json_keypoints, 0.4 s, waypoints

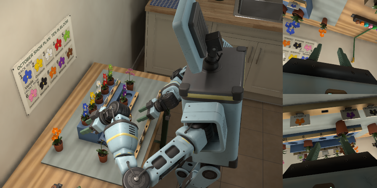R 343 -45 930, 75 12 -65, -17 99 -1, 65. L 496 287 1131, 75 5 -66, -6 100 0, 53. Base. Camera 23 1073 2124, 20 -72 -66, -96 -29 2
{"right": {"points": [252.9, -60.0, 1007.4, 350.4, -87.4, 930.1, 336.0, -3.3, 929.2]}, "left": {"points": [406.4, 281.3, 1210.1, 494.0, 323.1, 1130.7, 498.4, 250.7, 1130.7]}, "base": [0.0, 0.0, 0.000]}

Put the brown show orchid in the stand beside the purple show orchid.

{"right": {"points": [250.4, -28.2, 994.1, 351.8, -40.0, 918.0, 324.6, 40.8, 917.0]}, "left": {"points": [406.2, 281.6, 1211.0, 493.9, 323.3, 1131.7, 498.3, 250.9, 1131.6]}, "base": [-0.2, 0.1, 0.000]}
